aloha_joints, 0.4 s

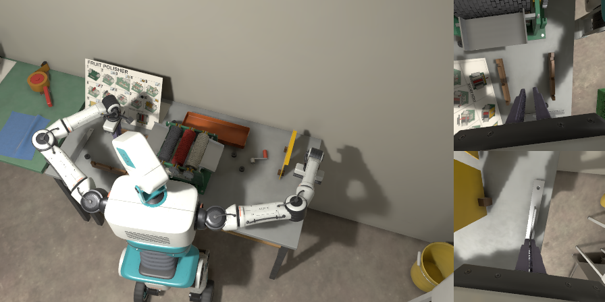R joints 106 77 -119 68 -81 94 1, 356 -601 38, -25 6 -97, -20 -98 -1, 3. L joints 122 53 -110 104 -76 95 -49, 445 297 181, 2 11 -99, -99 12 -1, 20. Torso joints 351. Base. Camera -559 -346 1832, 52 6 -85, 15 -99 2
[2.125, 0.930, -1.923, 1.813, -1.320, 1.660, -0.863, 0.15, 1.854, 1.347, -2.075, 1.182, -1.417, 1.647, 0.009, 0.03, 0.351, 0.000, 0.000, 0.000]

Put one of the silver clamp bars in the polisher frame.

[2.124, 1.054, -1.951, 1.796, -1.365, 1.664, -0.691, 0.15, 1.854, 1.348, -2.075, 1.183, -1.417, 1.647, 0.010, 0.00, 0.351, 0.000, 0.000, 0.000]
